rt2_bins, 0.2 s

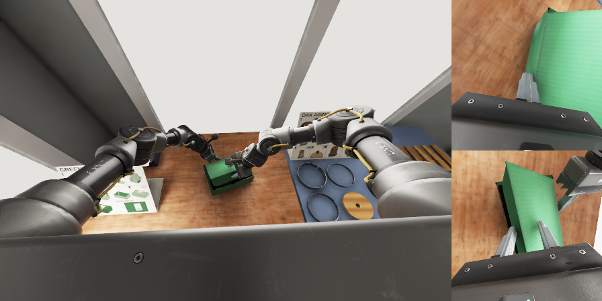R 447 -51 151, 13 40 -91, 92 30 27, 45. L 564 18 69, -2 -53 -85, -93 -29 20, 0. Base. Camera 119 -4 849, 54 -3 -84, -5 -100 0

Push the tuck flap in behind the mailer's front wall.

0 128 128 128 128 128 128 151 128 128 128 128 128 128 254 128 128 128
